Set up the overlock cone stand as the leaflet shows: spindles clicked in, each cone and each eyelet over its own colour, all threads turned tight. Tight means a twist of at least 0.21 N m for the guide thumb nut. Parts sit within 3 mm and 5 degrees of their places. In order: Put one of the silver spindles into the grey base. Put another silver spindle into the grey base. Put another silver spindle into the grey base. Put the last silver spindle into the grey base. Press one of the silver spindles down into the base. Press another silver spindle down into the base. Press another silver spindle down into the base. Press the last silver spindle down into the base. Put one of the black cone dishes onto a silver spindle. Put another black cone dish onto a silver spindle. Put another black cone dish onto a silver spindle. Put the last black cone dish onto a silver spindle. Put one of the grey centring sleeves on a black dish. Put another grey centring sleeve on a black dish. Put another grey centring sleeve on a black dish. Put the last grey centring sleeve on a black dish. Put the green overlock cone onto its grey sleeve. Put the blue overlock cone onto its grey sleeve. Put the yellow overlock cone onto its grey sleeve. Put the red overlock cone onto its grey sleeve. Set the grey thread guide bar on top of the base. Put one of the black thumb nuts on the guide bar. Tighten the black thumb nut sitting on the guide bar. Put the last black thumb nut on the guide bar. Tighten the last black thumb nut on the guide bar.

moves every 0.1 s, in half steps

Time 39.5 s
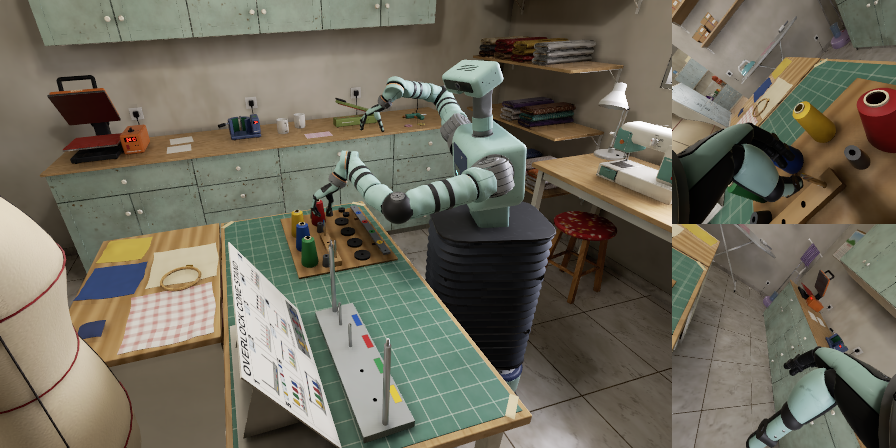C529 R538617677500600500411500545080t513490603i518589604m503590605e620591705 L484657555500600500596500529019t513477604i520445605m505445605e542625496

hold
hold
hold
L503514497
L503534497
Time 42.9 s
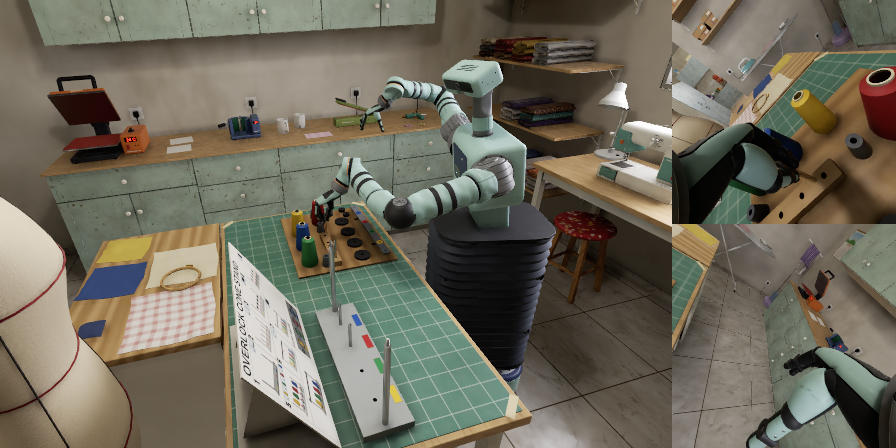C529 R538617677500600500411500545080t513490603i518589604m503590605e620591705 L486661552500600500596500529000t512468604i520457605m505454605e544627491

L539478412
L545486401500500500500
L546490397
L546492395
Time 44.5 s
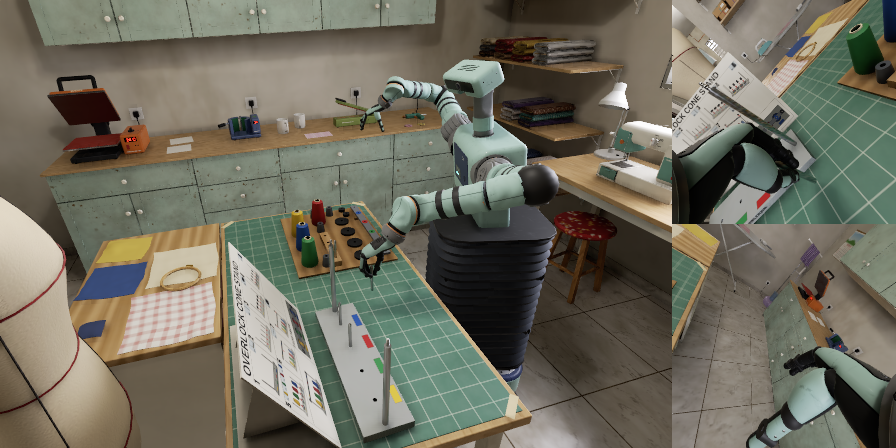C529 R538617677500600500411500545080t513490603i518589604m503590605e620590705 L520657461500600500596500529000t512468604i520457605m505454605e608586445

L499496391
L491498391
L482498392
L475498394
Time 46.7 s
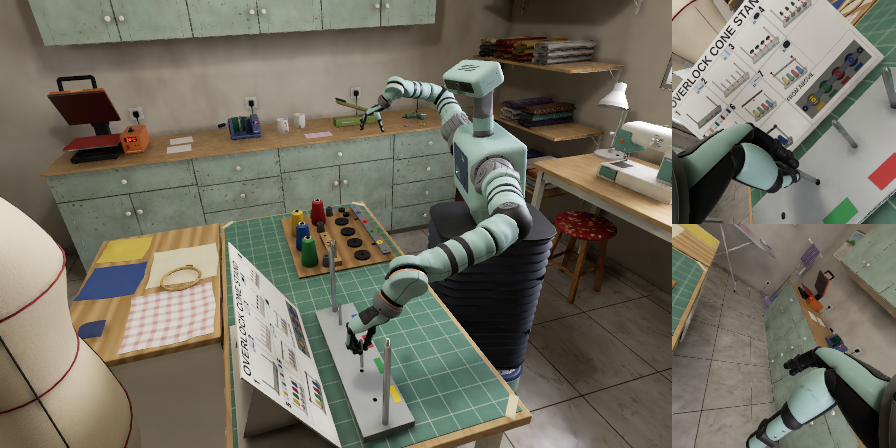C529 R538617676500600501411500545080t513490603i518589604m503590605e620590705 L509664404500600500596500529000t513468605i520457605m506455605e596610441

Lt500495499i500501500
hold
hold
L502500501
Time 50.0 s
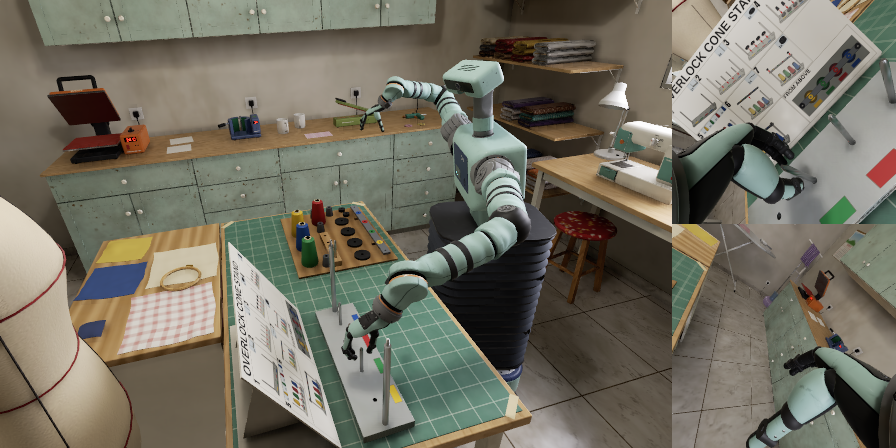C529 R538617676500600501411500545080t513490603i518589604m503590605e620590705 L509665403500600500596500528023t513479604i520443605m506443605e596610441

L507410525t500500501i500501500
L511410547t500499500i500501500m500501500
L515422567t500497499i500501500m500502499
L518444585t500499500i500500501m500501500
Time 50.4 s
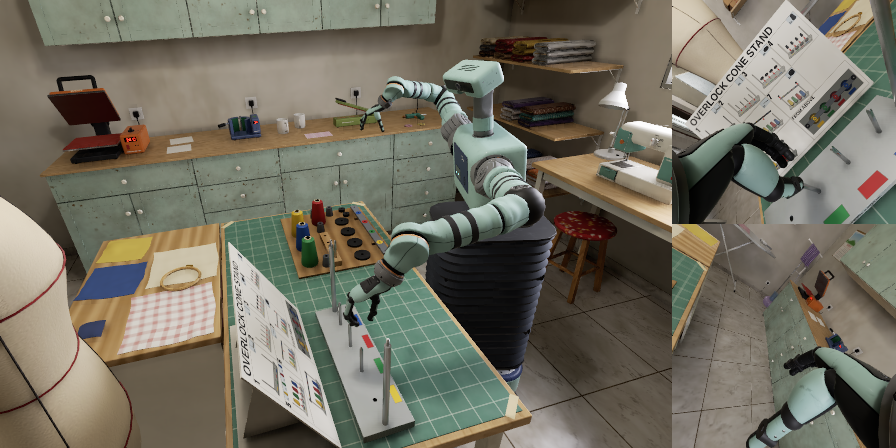C529 R538617676500600501411500545080t513490603i518589604m503590605e620590705 L510649411500600499596500529021t513478604i520445605m506444605e602597442

L521464598i500499500
L521484604
L520498606
L516504607
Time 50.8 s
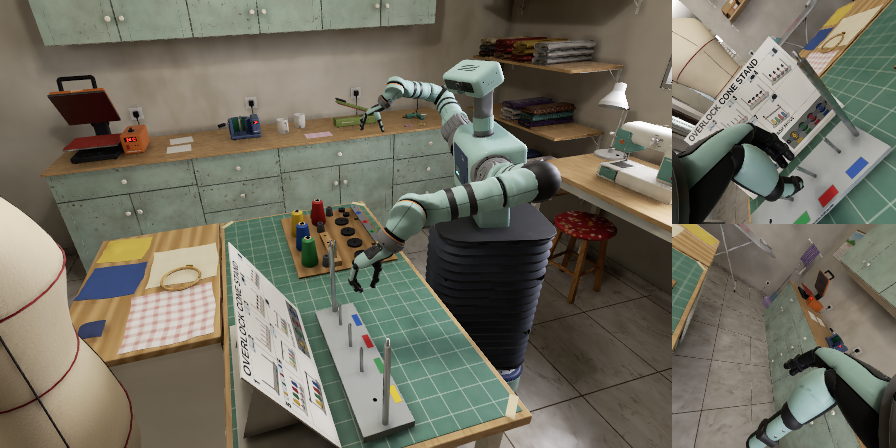C529 R538617677500600501411500545080t513490603i518589604m503590605e620590705 L514643435500600499596501529020t513477605i520444605m506445605e609585445

L511506608
L506506606
L499508606
L493508607
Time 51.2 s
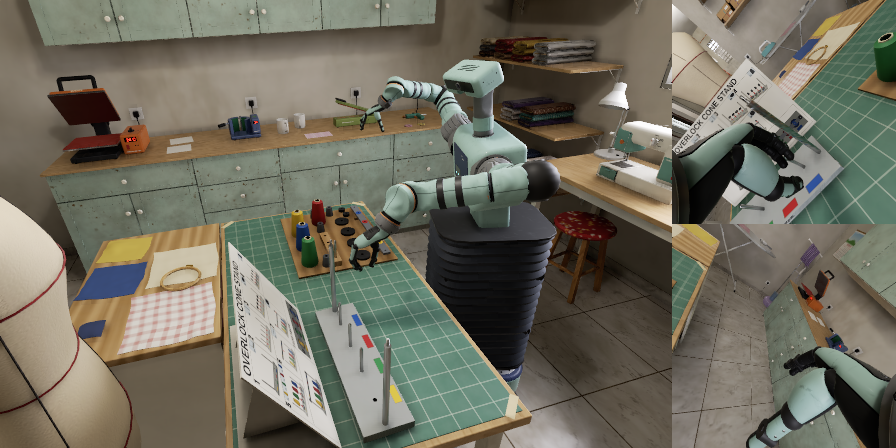C529 R538617677500600501411500545080t513490603i518589604m503590605e620590705 L514645459500600499596500529020t512477605i520444605m506445605e607588445

L487506605e444578485
L481506603e428582495
L475506603e409586510
L472506600
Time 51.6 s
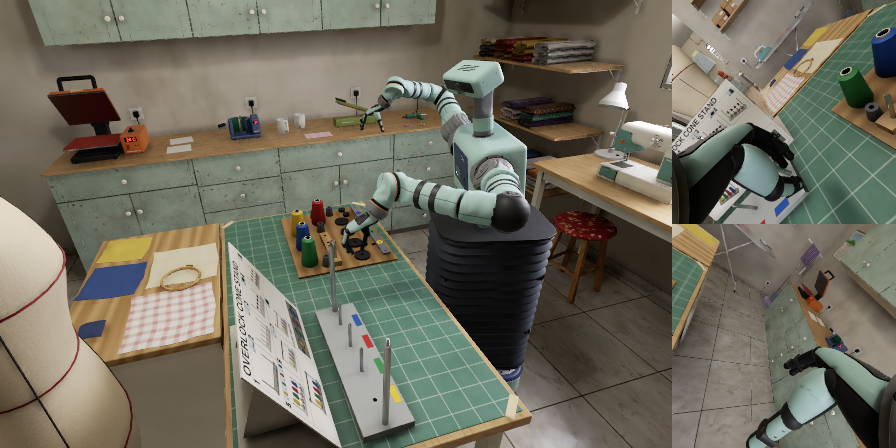C529 R538617676500600501411500545080t513490603i518589604m503590605e620590705 L509647482500600500596500529020t512477605i520444605m506445605e592606443

L468506599
L466508598
L464510598
L465516594
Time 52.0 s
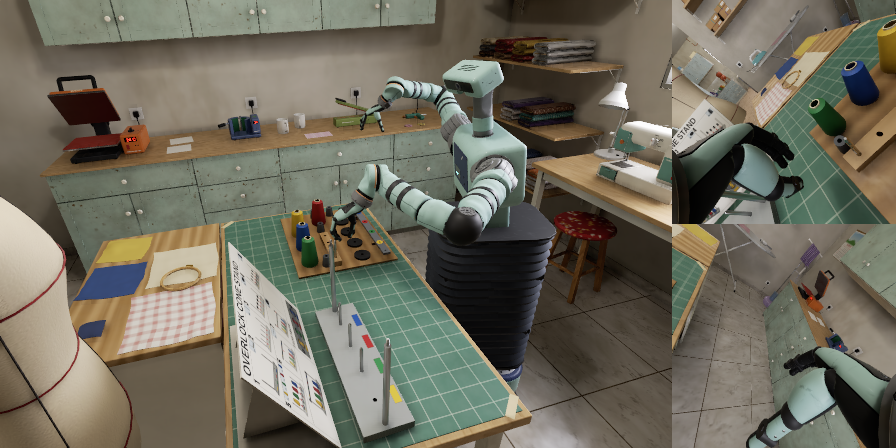C529 R538617677500600501411500545080t513490603i518589604m503590605e620590705 L501650504500600500596500528020t513477605i520444605m506445605e571617453

L467522588
L476526566
L488526538
L497518516
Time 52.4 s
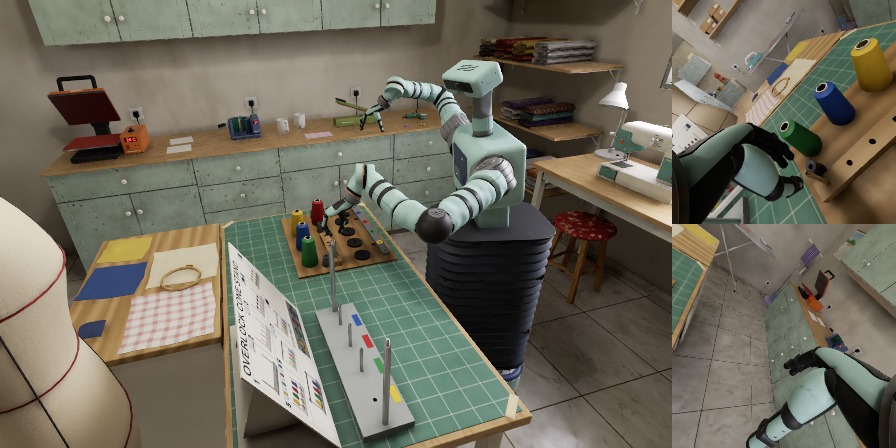C529 R537617677500600500411500545080t513490603i518589604m503590605e620591705 L494656519500600499596500529020t513477605i520444605m506445605e559623464

hold
hold
hold
L501496498500498500500
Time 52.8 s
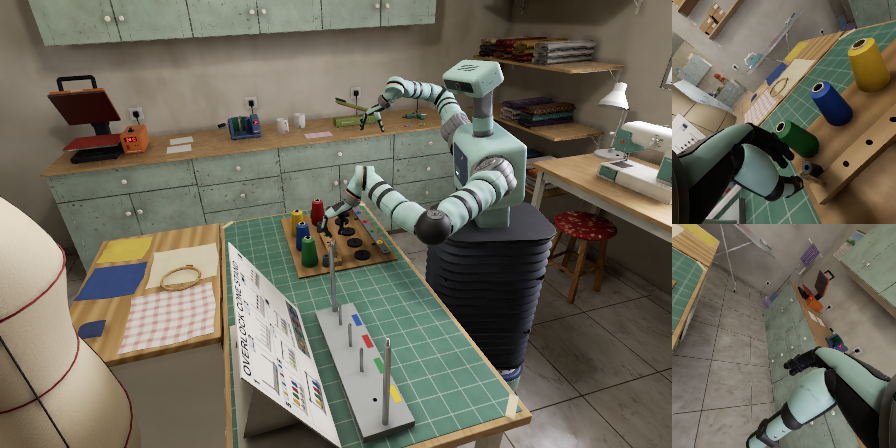C529 R538617677500600500411500545080t513490603i518589604m503590605e620591705 L494657519500600500596500528020t513477605i520444605m506445605e559624464

hold
L502498501
hold
hold
hold
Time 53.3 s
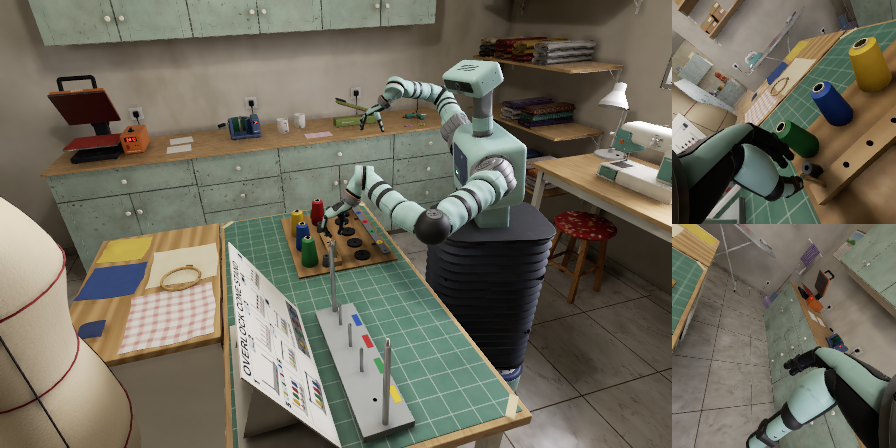C529 R538617677500600500411500545080t513490603i518589604m503590605e620591705 L494657519500600500596500529020t513477605i520444605m506445605e559624464

hold
L503498497
L501498496
L501498496
hold
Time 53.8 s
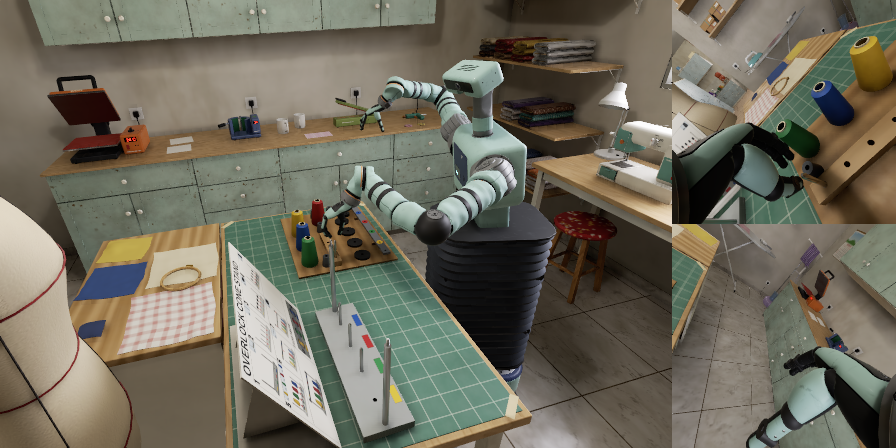C529 R538617677500600500411500545080t513490603i518589604m503590605e620591705 L494657519500600500596500529020t513477605i520444605m506445605e559624464

hold
L502514499
L504532499500502500500
L502544499
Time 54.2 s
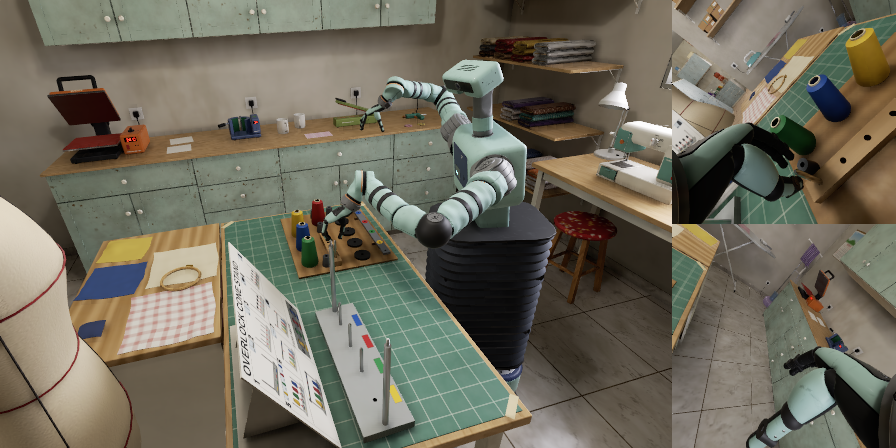C529 R538617677500600500411500545080t513490603i518589604m503590605e620591705 L494661519500600500596500529020t513477605i520444605m506445605e560626464

L502546499
L502536499
L502524499
hold
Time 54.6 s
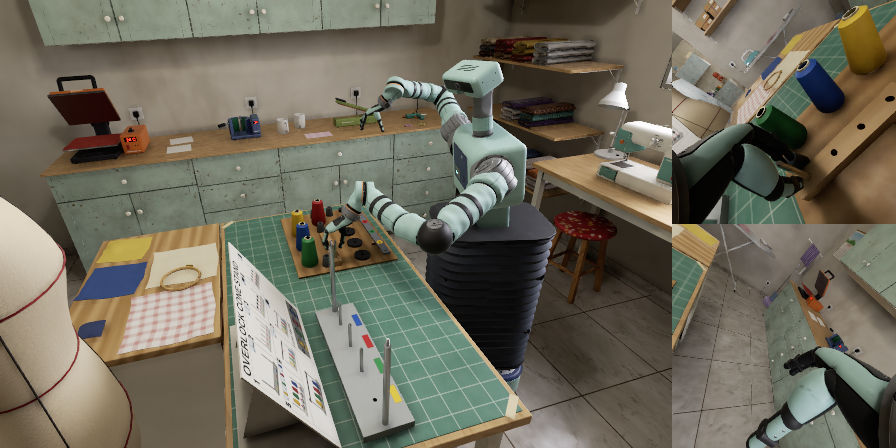C529 R538617677500600500411500545080t513490603i518589604m503590605e620591705 L494670519500600500596500528020t513477605i520444605m506445605e561631464

L502500499
hold
Lt500495500i500504500m500505500
hold
Lt500495500i500505500m500505500
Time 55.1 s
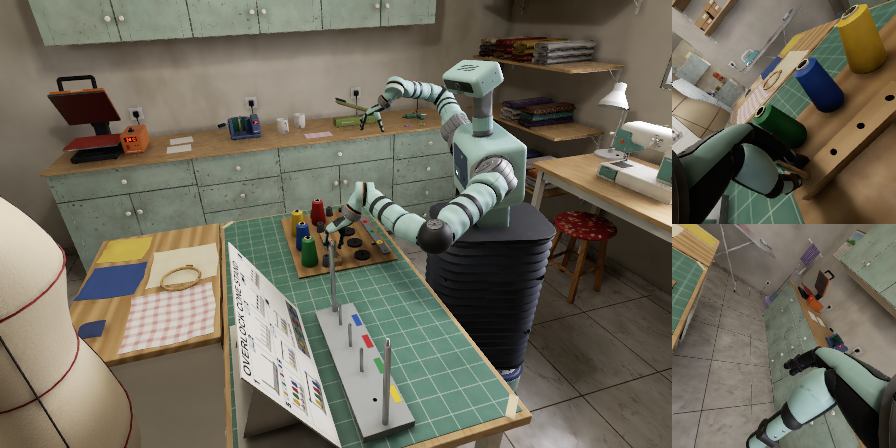C529 R538617677500600500411500545080t513490603i518589604m503590605e620591705 L494670519500600500596500528013t513473605i520447605m506449605e561631464

Lt500495500i500505500m500505500
Lt500495500i500505500m500505500
Lt500495500i500505500m500505500
Lt500495500i500505500m500505500
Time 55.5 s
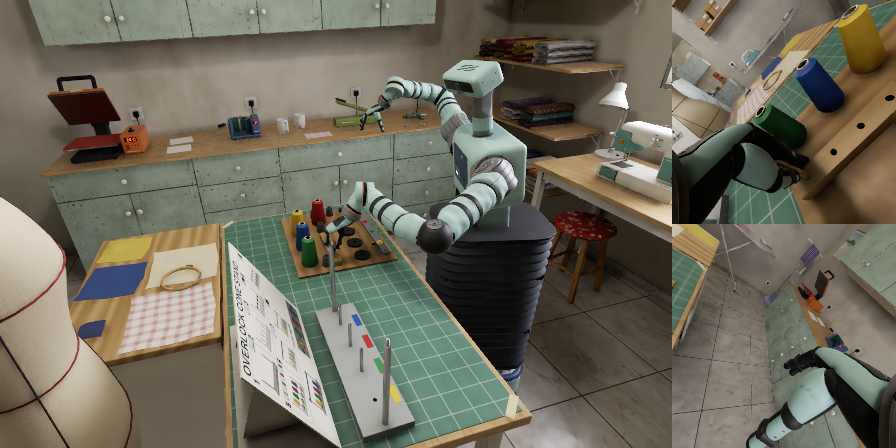C529 R538617677500600500411500545080t513490603i518589604m503590605e620591705 L494670519500600500596500528003t513469605i520452605m506454605e561631464

Lt500498500i500505500m500505500
Lt500497499i499501499m500501499
Lt501494498i499501499m499501499
Lt501492498i499502499m499502499
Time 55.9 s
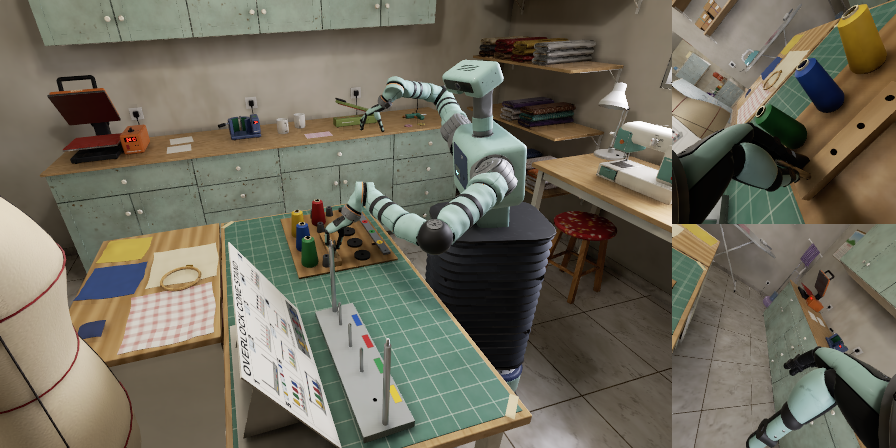C529 R538617677500600500411500545080t513490603i518589604m503590605e620591705 L494670518500600500596500528000t513467605i520453606m505456605e561631464

Li499504499
Li499505498
hold
hold
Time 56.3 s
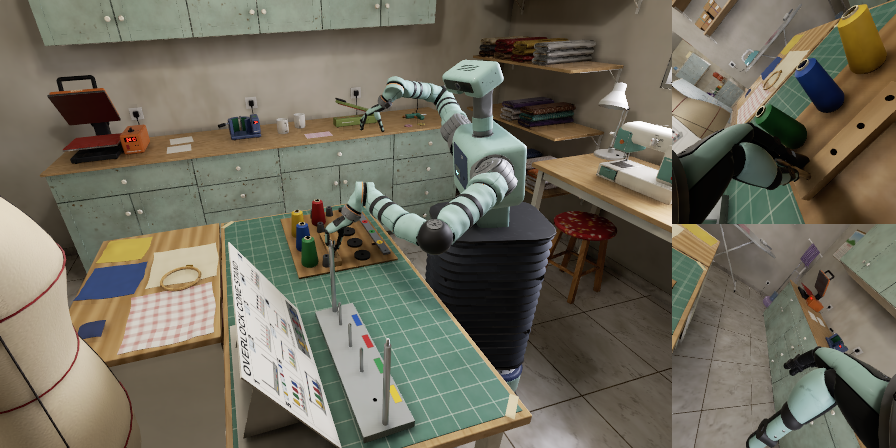C529 R538617677500600500411500545080t513490603i518589604m503590605e620591705 L494670519500600500596500528000t513467605i520453605m505457605e561631464

L502484501
L502468499
L504460495
L507458490500498500500
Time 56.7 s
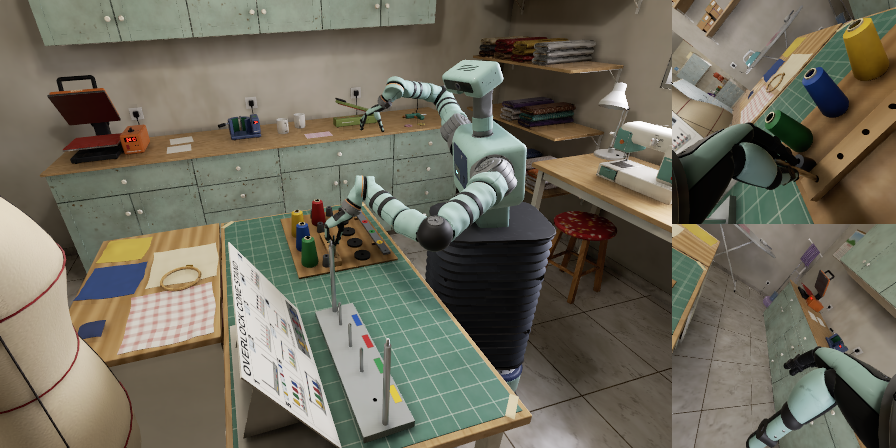C529 R538617677500600500411500545080t513490603i518589604m503590605e620591705 L495663518500600500596500529000t513466605i520453605m505457605e560628464

L519460470500496500500
L533466445500494500500
L544474423500490500500
L552484411500488500500
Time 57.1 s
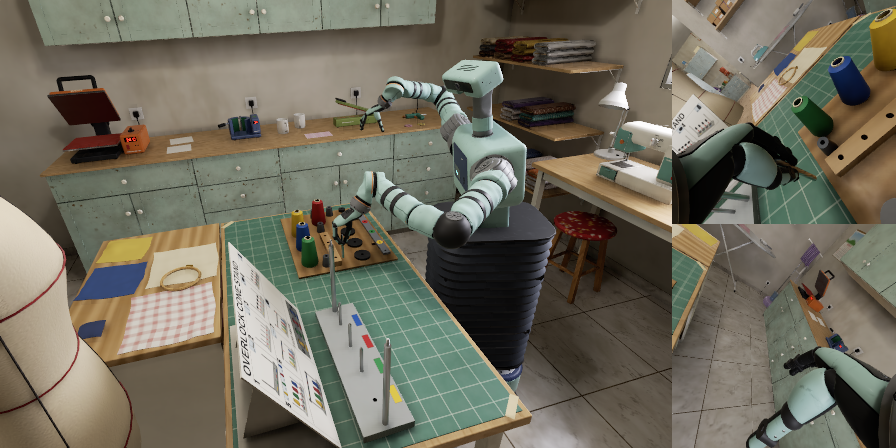C529 R538617677500600500411500545080t513490603i518589604m503590605e620591705 L502657505499600500594501534000t512466605i520453605m505457605e568621455

L553490407500486500500
L554494405500486500500
L550496404501486498500
L546498403501486498500
